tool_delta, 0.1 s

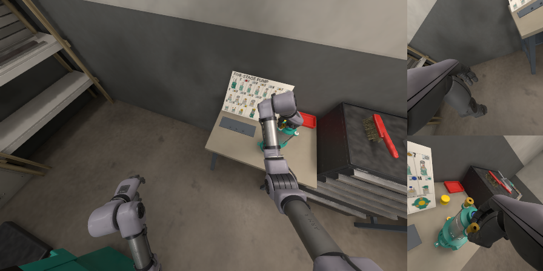R 413 588 393, 0 100 0, 99 0 12, 20, tips 14 29 124, 22 64 125, 5 63 125, -12 43 56, -28 40 51. L -286 659 82, -5 100 -2, 12 -1 -99, 60, tips 15 -10 125, 24 -84 126, 5 -84 125, -14 -85 122, -36 -84 109. Base. Camera 1643, 0 87 49, 100 0 0

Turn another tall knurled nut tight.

R501500501500500449501t501500500i500501500m500500500r500499500l500500500 L500500500500500500501t500500500i500500500r500500500l500500500 B500500500
